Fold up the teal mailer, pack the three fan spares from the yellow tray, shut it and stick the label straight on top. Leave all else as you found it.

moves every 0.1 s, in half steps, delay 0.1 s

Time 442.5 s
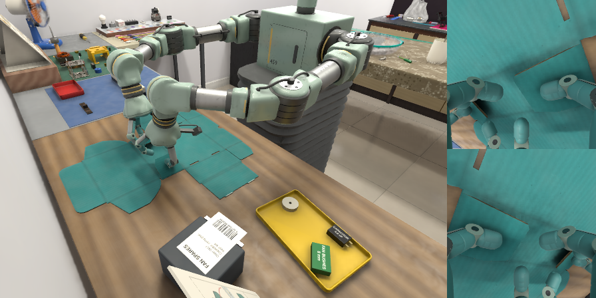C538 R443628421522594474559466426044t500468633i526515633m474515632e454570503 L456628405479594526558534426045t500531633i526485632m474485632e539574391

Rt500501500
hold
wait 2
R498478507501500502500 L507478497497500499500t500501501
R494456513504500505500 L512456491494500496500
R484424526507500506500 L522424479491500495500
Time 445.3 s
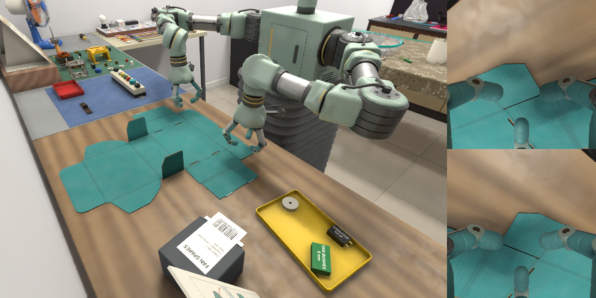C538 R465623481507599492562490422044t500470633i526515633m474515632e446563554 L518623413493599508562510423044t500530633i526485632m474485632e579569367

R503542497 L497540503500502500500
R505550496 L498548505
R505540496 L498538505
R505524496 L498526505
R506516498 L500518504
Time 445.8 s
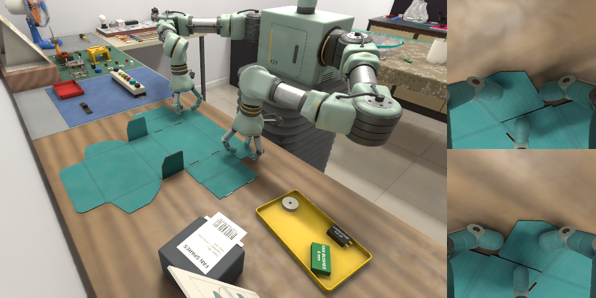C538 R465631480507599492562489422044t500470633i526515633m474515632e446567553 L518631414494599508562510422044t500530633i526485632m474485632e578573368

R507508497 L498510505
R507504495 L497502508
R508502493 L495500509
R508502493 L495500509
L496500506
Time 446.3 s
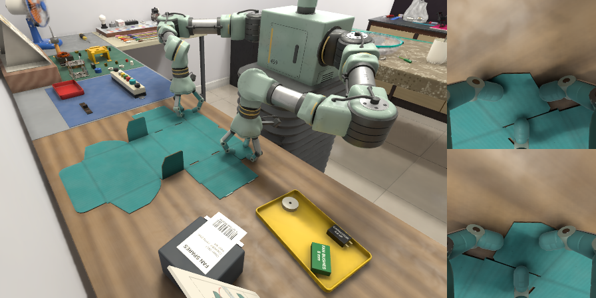C538 R466633479506599492562490422044t500470632i526515633m474515632e446568552 L517633415494599508562510422044t500530632i526485632m474485632e577575368

R507500495 L498500505
L498500505
Rt500502500
Rt500503500
R504502499t500504500 Lt500497500
Lt500496500
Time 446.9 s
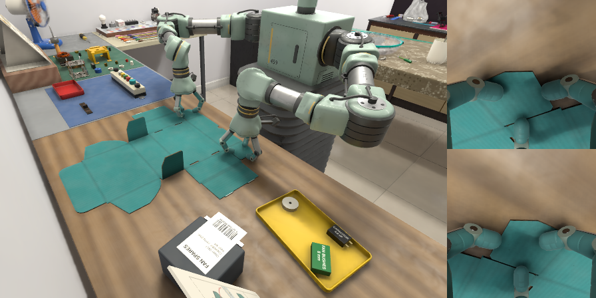C538 R466632478506600492562490422045t500468633i526515633m474515632e446568550 L516633416494600508562510422046t500532633i526485632m474485632e576575369

Rt500505500
R504500499 L501498502t500495500
R504498499t500506500
R504496499 L501494502
R504494499t500506499 L500492504t500495499
R504492499 L500490504
R506490498t500506498 L500490504t500494498
R506488498 L500488504
R506486498t500507497 L500486504t500493497
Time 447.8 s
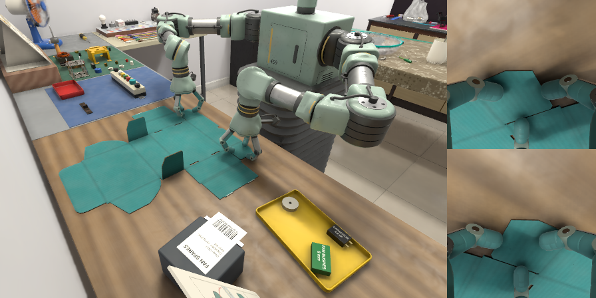C538 R466632478507599492562490422044t500468634i526515633m474515632e446568551 L516632415494600508562510422046t500532634i526485632m474485632e576575369

R505482496 L498482505
R507478495t500507496 L496480506t500493496
R508474493 L495474509
R509470490 L494470511t500492496
R512466487t500508496 L491464514t500492496
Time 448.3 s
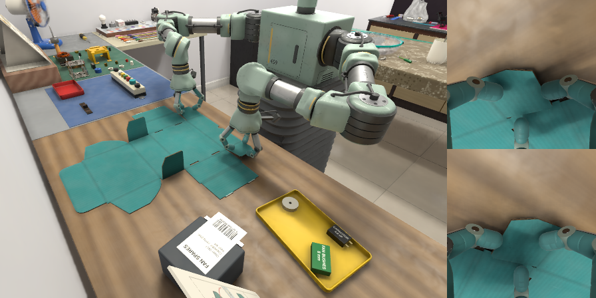C538 R467629478507599492562490422044t500468634i526515633m474515632e446566550 L516629416494600508562510422046t500532634i526485632m474485632e575573369

R517462483 L488462518
R519462477 L483462524t500491496
R524464473 L480464527
R527468470t500508497 L477468530
R528472468 L475474534
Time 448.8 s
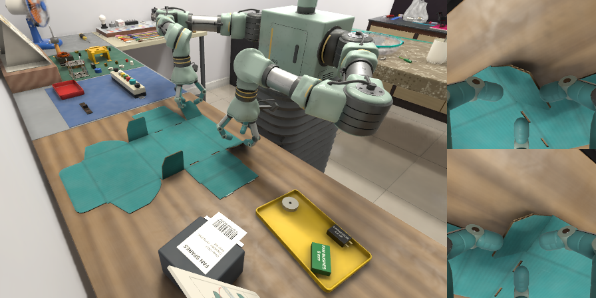C538 R469621475506600492562490422043t500470631i526515633m474515632e445562547 L514621419494600507562510422044t500529630i526485632m474485632e571568370

R530478467t500505500 L473478536t500496501
R529482465t500502502e501486459 L473482536t500499502
R531486464t500499504 L472486537t500502504
R532490462t500497505 L472490539t500504504
R534496461497500499500t500495505 L470496540503500501500t500505504
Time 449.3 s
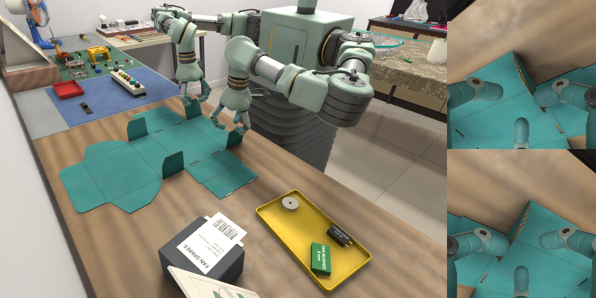C538 R475616468506599492562490422039t500477629i526515633m474515632e446559538 L508616426494600508562510422040t500523629i526485632m474485632e562565373

R533506459497500497500t500495504 L469504542506500504500t500505504
R534516461491500493500t500494504 L469514542509500507500t500506504
R531524464487500490500t500493504 L472524539513500510500t500506504
R525532471484500487500t500492504 L477532530515500511500t500507504
R521536477484500487500 L482536524516500513500
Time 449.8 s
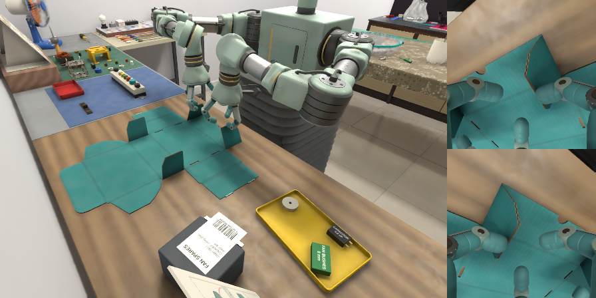C538 R481617459509599488561485423042t500472633i526515633m474515632e446561530 L501617434491599512561515422043t500528633i526485632m474485632e555568378

R516534485484500487500t500498500 L489534517516500513500
R512534491485500489500 L494534513514500514500
R507530495486500491500 L498530507513500512500t500500499
R506526498487500490500t500500499 L500526504513500510500
R504520499488500492500t500501499 L501522502510500509500t500499499
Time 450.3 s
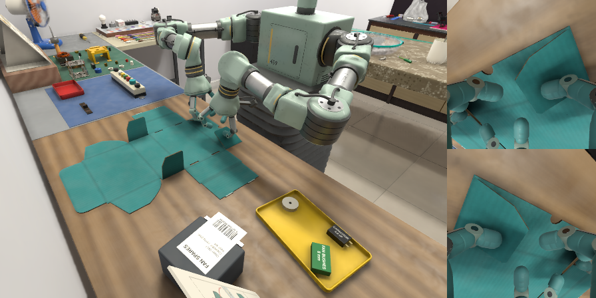C538 R485625455518596477560471425045t500468634i526515633m474515632e446572533 L498625438482596523559529425046t500532634i526485632m474485632e558580377

R503516501491500493500 L500516500509500507500
R501510502 L503510501
hold
L503500501
Rt500500501
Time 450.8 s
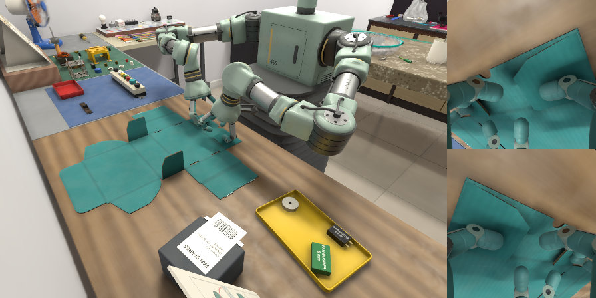C538 R485628455522593472558464427044t500469632i526515633m474515632e446577537 L498628439478593528558536427045t500531633i526485632m474485632e562586376

Lt500500501
R501496502 L502494499
R498478505503500501500 L505476496497500499500
R492452512506500504500 L511454489494500496500
R482422524507500506500 L521424477491500495500
R472406537507500508500 L532408462491500493500
R452410553507500508500 L543410440491500493500
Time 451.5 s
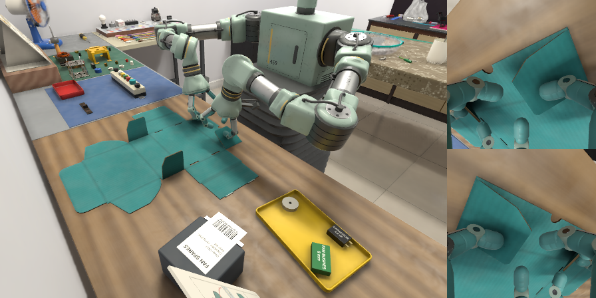C538 R483622457521594474559467426044t500470633i526515633m474515632e446572537 L499622437480594526558533426045t500530634i526485632m474485632e562580375

R434428562509500507500t500500499 L548428421491500493500t500500499
R410460561509500507500 L540460400493500492500
R395488554509500507500 L528486386493500492500
R385506545509500507500 L520504376493500492500
R379512543509500507500 L517510373491500493500
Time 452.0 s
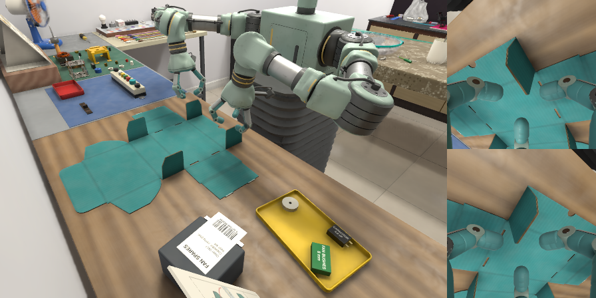C538 R468609469515597480560475424044t500470632i526515633m474515632e446561549 L508609419485597520560525424044t500530633i526485632m474485632e573568369

R381512542509500507500 L517512373491500493500
R383512541509500507500 L516514376489500494500
R388526537510500509500 L512526382489500494500
R398542531510500509500 L508542394489500494500
R424556519510500509500e497508482 L501558420491498493500
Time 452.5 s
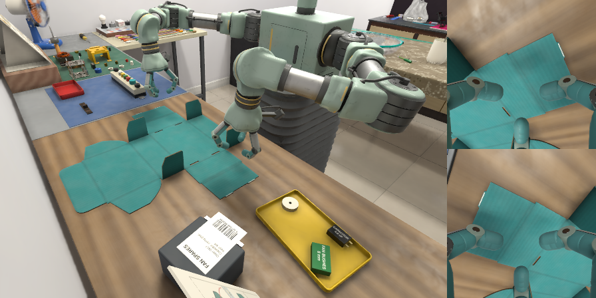C538 R441613478511598487561483423044t500470632i526515633m474515632e447559555 L511613391490599513561517423045t500530633i526485632m474485632e584564366

R452560508507500508500 L497560449491498495500
R477542501 L498542477494500496500
R492520501501500504500
hold
L501498502
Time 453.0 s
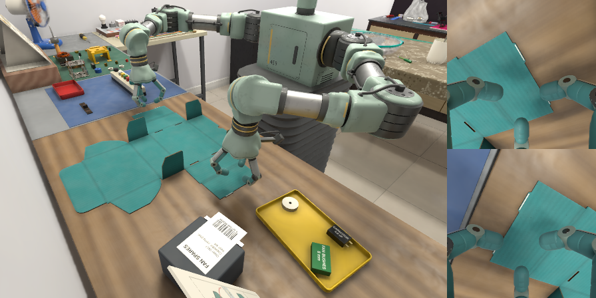C538 R430623480507599492562489422044t500470632i526515633m474515632e446562553 L511623379494599509562511422045t500530633i526485632m474485632e584568366

hold
R502500499 L500502500
R504516499 L501518502
R504534499 L499538503
R506544498 L500544504
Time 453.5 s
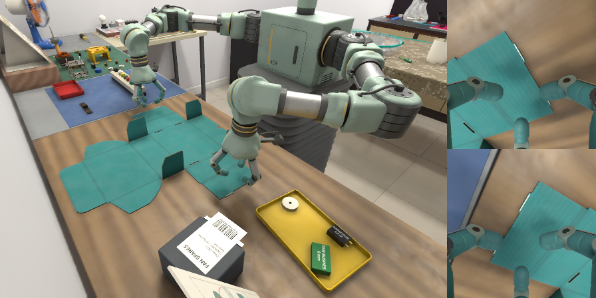C538 R430624480507599492562489422044t500470632i526515633m474515632e446562553 L510624379494599508562510422045t500530633i526485632m474485632e584568366

R505540496 L498540505
R505528496 L498528505
R506518498 L500520504
R506508498 L498510507
R507502495 L497502508
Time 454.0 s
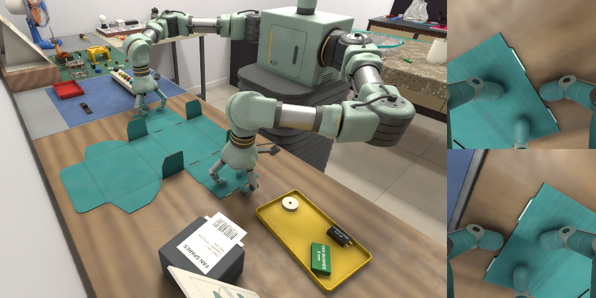C538 R431632480507599492562489422044t500470632i526515633m474515632e446567552 L510632380494599508562510422045t500530633i526485632m474485632e583573366

R508500493 L495500510
R508500493 L495500509
R507500495t500500501 L497500508
R507500495 L498498505
R506498498 L498498505t500499501
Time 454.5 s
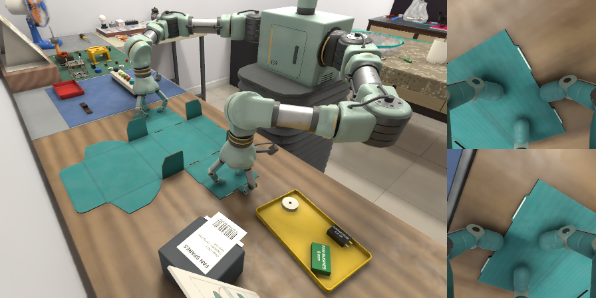C538 R432633478506599492562490422044t500469632i526515633m474515632e446567551 L509633381494599508562510422045t500531632i526485632m474485632e582573367

R506496498 L498496505
R504494499t500502500 L500494504
R504492499 L500492504t500497500
R504490499t500503499 L500490504
R504486499t500504499 L500486504t500496499
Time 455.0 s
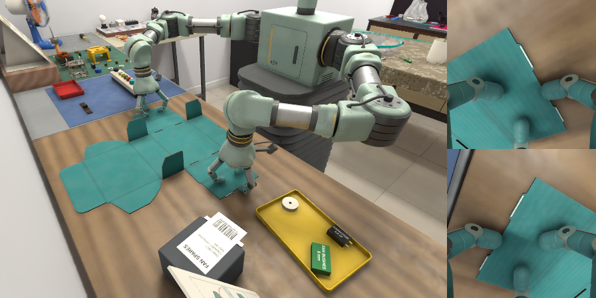C538 R432632478506599492562490422045t500468634i526515633m474515632e446567551 L508632382494600508562510422046t500533634i526485632m474485632e582573367

R504482499 L500482504t500495498
R506478498t500505498 L500478504t500494498
R507474497 L498474507
R510470494t500506498 L495470510t500494497
R513464489t500506497 L491464514t500493497
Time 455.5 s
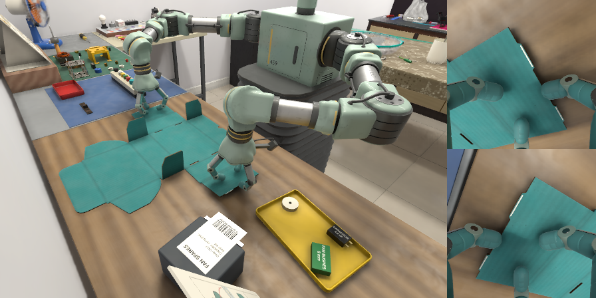C538 R432629478506599492562490422045t500467634i526515633m474515632e446565551 L508629382494599508562510422046t500533634i526485632m474485632e582571367

R515462483t500507497 L488460518
R519458477 L483460524t500491496
R524460473t500509496 L479460530
R530462467 L475462535t500490496
R532468462t500510496 L471468541t500489496
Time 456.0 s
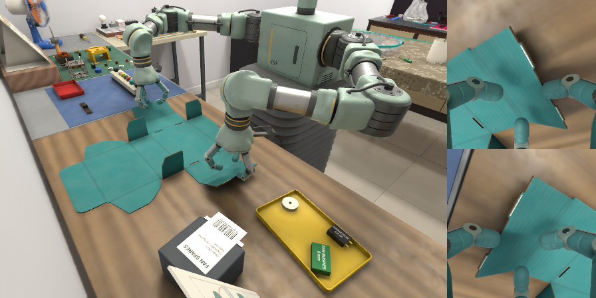C538 R434621475506600492562490422046t500466634i526515633m474515632e446561549 L506622384494600508562510422047t500534634i526485632m474485632e579567367

R537476458t500510497 L466476545
R538484455 L465484548
R538492455t500504501 L465492548t500497501
R538498455t500500503 L466498545t500500503
R537506458t500498505 L468506545t500503504
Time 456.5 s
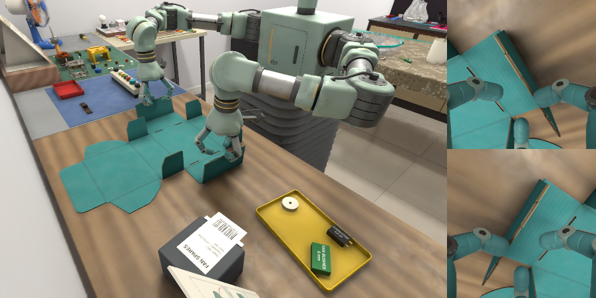C538 R441615467506600492562490422039t500477628i526515633m474515632e446558541 L499616393494600508562510422039t500522628i526485632m474485632e570564370

R536516460t500496505 L467516543t500505505
R531526464t500494505 L472524539t500506505
R527530470t500492505 L476530533t500508505
R518526480t500491506 L485526523t500509506
Rt500494503 Lt500505502
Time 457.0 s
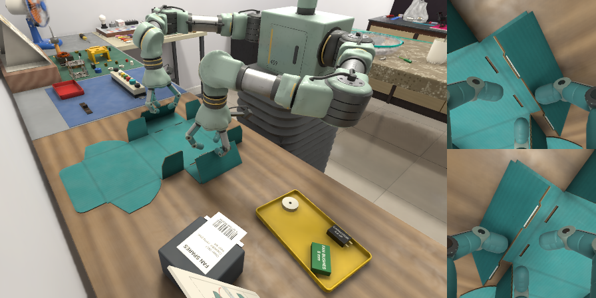C538 R448619458506599492562490422041t500473633i526515633m474515632e446560533 L493619402494600508562510422042t500527632i526485632m474485632e562566374

Lt500503501
R504498500t500498500
hold
Rt500501499
Rt500502498 Lt500499499
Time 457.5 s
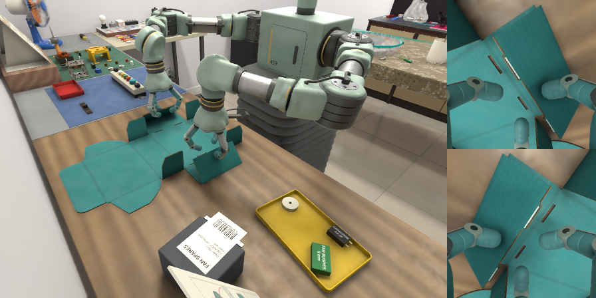C538 R449621457506599492562490422046t500467635i526515633m474515632e446561532 L492621403494599508562510422046t500533634i526485632m474485632e561567374

R500496504 L504496499t500498499
R489482517t500502498 L514484486
R476468533t500502499 L527470470t500498499
R462468551 L543468451t500498499
R452478564t500502500 L553478438
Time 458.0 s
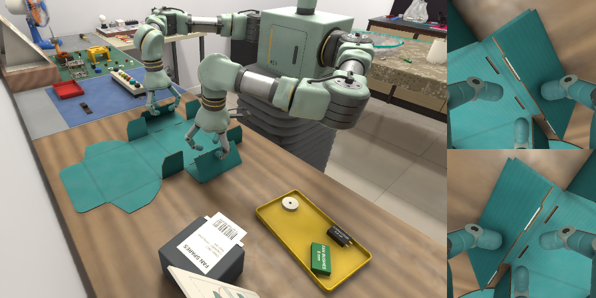C538 R447619459507599492562490422045t500468633i526515633m474515632e446560534 L493619401494599508562510422045t500532633i526485632m474485632e563566373

R450500565t500502500 L554500436t500498500
R455508556 L547510445
R476486531 L525486471
R500454506t500499500 L501454497t500503501i503498503m497498503
R534438482503500503500t500499500 L468436528497500499500t500506506i510494512m490494512
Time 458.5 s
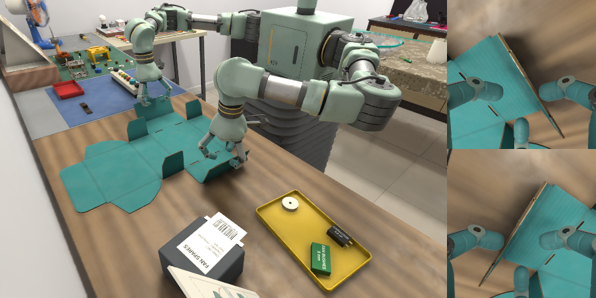C538 R438617471507599492562489422043t500470633i526515633m474515632e446559546 L503617389494599509562511422044t500530633i526485632m474485632e575565368

R563446473 L444444548495500498500t500513513i508495512m492495512
R582464474506500504500 L426468563494500496500i507496509m493496509
R590478484506500504500 L419492568494500496500
R596490499506500504500 L417512569494500496500t500502501
R596498510506500504500 L417522569494500496500
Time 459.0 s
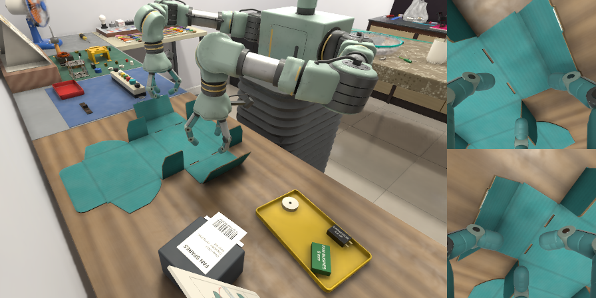C538 R450607467504600495562493422044t500470633i526515633m474515632e446553540 L491608398496600506562507422069t500543647i537478646m463478646e561558375

R596504516506500504500 L420526570494500496500
R595506517506500504500 L422526569495500498500
R583506515 L433522559495500498500
R565504513505500502500 L447518546495500498500
R540502508 L470510527
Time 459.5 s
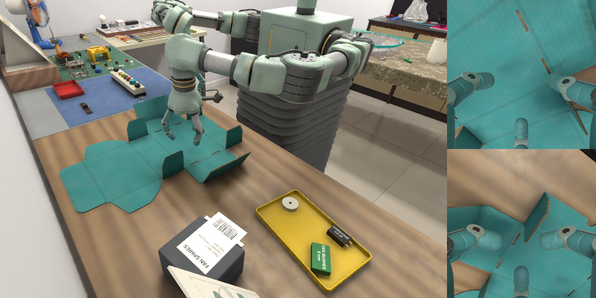C538 R469608469501600499562498422044t500470633i526515633m474515632e447553536 L474614413499600502562502422071t500543646i537478646m462478646e541559388

R520498503503500501500
hold
hold
hold
hold
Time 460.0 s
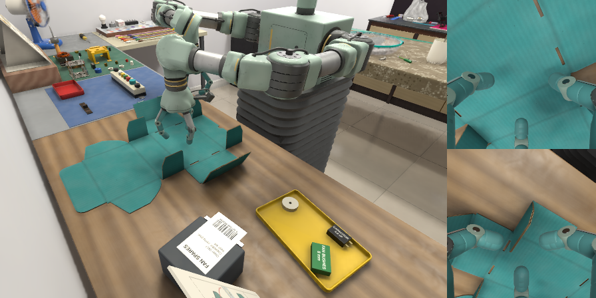C538 R474609470500600500562500422044t500470633i526515633m474515632e447553534 L470615416500600500562500422071t500543646i537478646m462478646e536560393

hold
R503498501
L504496499
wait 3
R506516498 L504538509
R507532495t500506500i496498500m504498500 L503574518
